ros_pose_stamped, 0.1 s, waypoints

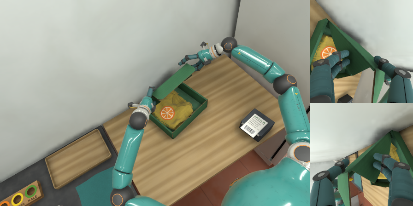R 732 -160 260, 47 73 -50, -11 -52 -85, 58, tips 0 -38 146, 12 37 147, -12 36 146. L 684 71 256, 62 -59 -51, 29 -44 85, 58, tips 0 39 145, 12 -37 147, -12 -36 146. Base. Camera 53 297 1189, 52 -19 -83, -53 -83 -15
right_pose: {position: {x: 0.7323, y: -0.1603, z: 0.2603}, orientation: {x: -0.851, y: 0.166, z: -0.185, w: 0.463}}
right_gripper: {position: 0.0575}
right_thumb: {thumb_x: 0.0000, thumb_y: -0.0380, thumb_z: 0.1456}
right_index: {index_x: 0.0115, index_y: 0.0368, index_z: 0.1466}
right_middle: {middle_x: -0.0115, middle_y: 0.0364, middle_z: 0.1463}
left_pose: {position: {x: 0.6838, y: 0.0708, z: 0.2558}, orientation: {x: 0.818, y: 0.296, z: 0.221, w: 0.441}}
left_gripper: {position: 0.0578}
left_thumb: {thumb_x: 0.0000, thumb_y: 0.0388, thumb_z: 0.1451}
left_index: {index_x: 0.0115, index_y: -0.0367, index_z: 0.1467}
left_middle: {middle_x: -0.0115, middle_y: -0.0355, middle_z: 0.1464}
base: {forward: 0.0000, left: 0.0000, turn_left: 0.000}

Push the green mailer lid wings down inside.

right_pose: {position: {x: 0.7277, y: -0.1626, z: 0.2574}, orientation: {x: -0.850, y: 0.167, z: -0.184, w: 0.464}}
right_gripper: {position: 0.0559}
right_thumb: {thumb_x: 0.0000, thumb_y: -0.0377, thumb_z: 0.1456}
right_index: {index_x: 0.0115, index_y: 0.0369, index_z: 0.1470}
right_middle: {middle_x: -0.0115, middle_y: 0.0336, middle_z: 0.1473}
left_pose: {position: {x: 0.6784, y: 0.0698, z: 0.2537}, orientation: {x: 0.817, y: 0.294, z: 0.222, w: 0.443}}
left_gripper: {position: 0.0575}
left_thumb: {thumb_x: 0.0000, thumb_y: 0.0386, thumb_z: 0.1451}
left_index: {index_x: 0.0115, index_y: -0.0370, index_z: 0.1468}
left_middle: {middle_x: -0.0115, middle_y: -0.0348, middle_z: 0.1461}
base: {forward: 0.0002, left: 0.0000, turn_left: 0.000}
